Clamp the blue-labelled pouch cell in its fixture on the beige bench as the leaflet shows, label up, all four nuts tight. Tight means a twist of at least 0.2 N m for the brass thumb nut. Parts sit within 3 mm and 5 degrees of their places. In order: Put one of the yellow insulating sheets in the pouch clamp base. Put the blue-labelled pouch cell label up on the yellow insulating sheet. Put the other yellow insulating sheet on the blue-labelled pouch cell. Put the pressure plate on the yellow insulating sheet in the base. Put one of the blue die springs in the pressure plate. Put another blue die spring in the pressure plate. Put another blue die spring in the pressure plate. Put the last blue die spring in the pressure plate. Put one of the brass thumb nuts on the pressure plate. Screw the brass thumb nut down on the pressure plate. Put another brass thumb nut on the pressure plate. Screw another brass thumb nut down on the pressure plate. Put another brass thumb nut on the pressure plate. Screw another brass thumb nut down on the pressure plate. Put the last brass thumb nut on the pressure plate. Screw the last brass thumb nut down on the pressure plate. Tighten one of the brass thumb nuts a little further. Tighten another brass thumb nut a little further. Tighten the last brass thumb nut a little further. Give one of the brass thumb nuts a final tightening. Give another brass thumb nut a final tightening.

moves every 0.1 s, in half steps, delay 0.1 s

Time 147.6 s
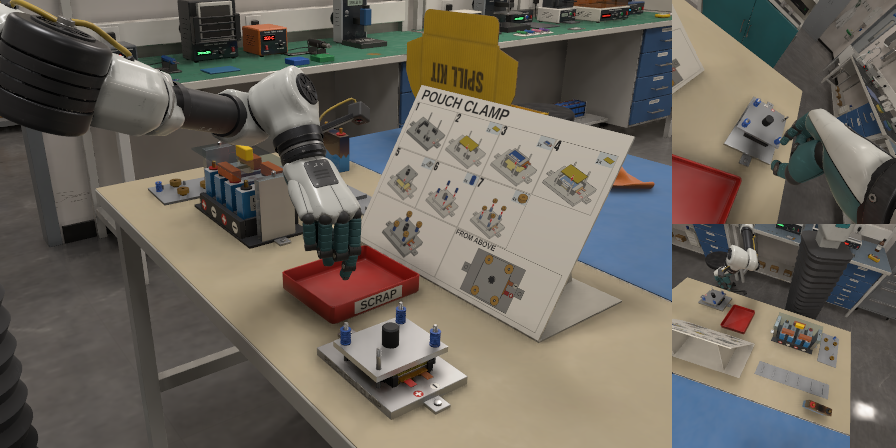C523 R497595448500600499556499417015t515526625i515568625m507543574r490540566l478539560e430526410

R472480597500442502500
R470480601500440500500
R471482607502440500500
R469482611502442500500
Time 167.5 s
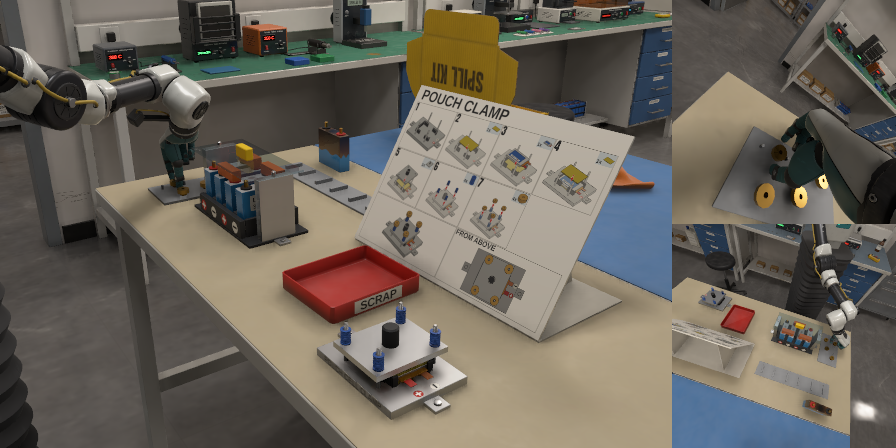C523 R412621600500600500454500589024t515519624i515574626m506544574r490540566l478539559e384555515

R498498500
hold
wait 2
Rt500505500i500494500
R498498498
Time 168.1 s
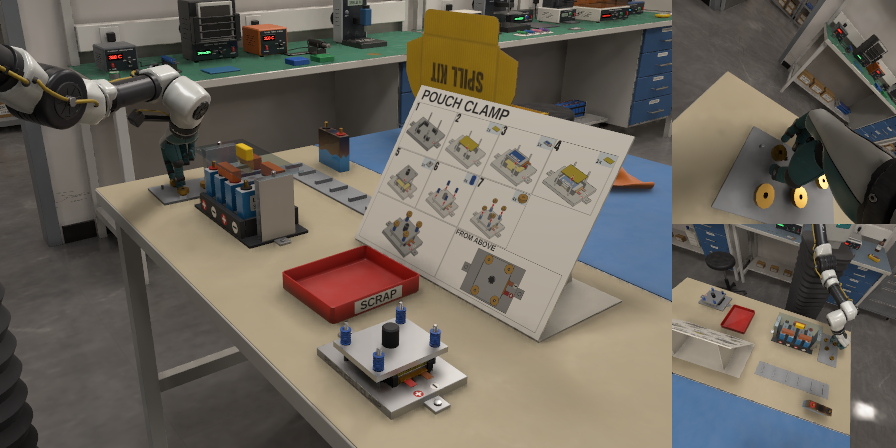C523 R412621600500600500454500589023t515520624i515573626m506544574r490540566l478539559e384555515

Rt500505500i500494500
Rt500504500i500494500
Rt500504500i500499500
Rt500504500
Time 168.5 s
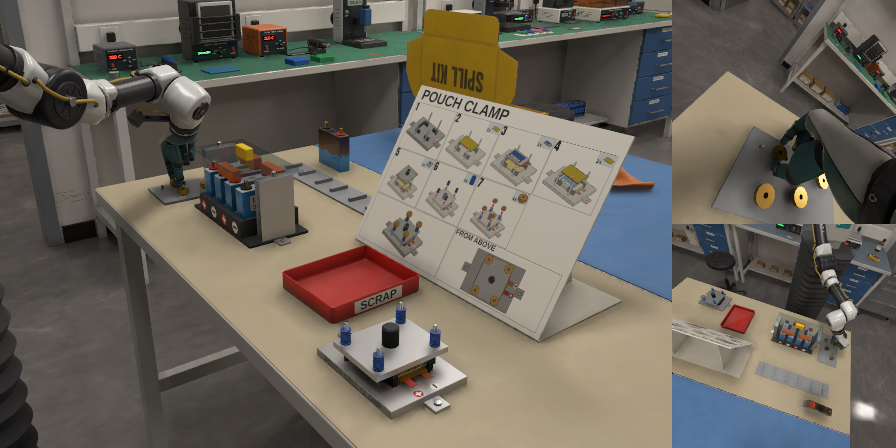C523 R412621600500600500454500589015t515526624i515568626m506544574r490540566l478539559e384555515

Rt500505500i500500499
Rt500505500
Rt500505500
Rt500505500
Rt500502499i500497499
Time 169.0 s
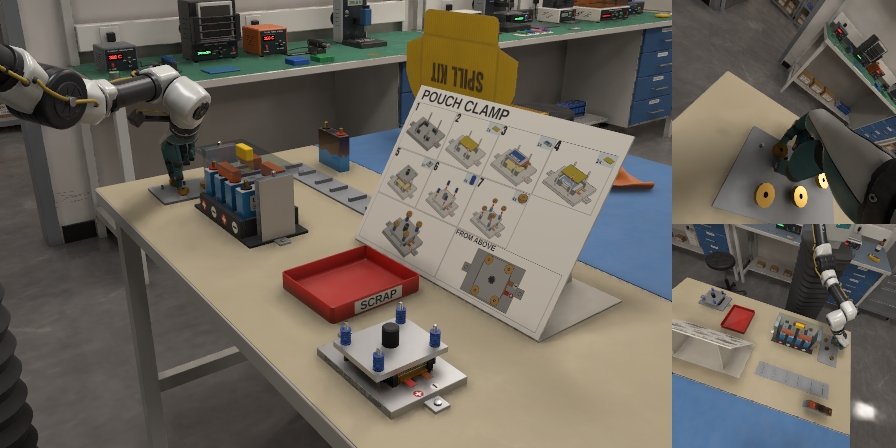C523 R412621600500600500454500589011t515530625i515569625m506544574r490540566l478539559e384555515

Rt500506498i501492499m500500498r500500498l501500499
Rt500508497i501490498m500500497r500500497l501500497
Ri501492499m500500497
R496486498t501507498m500500497r500500497l501500497
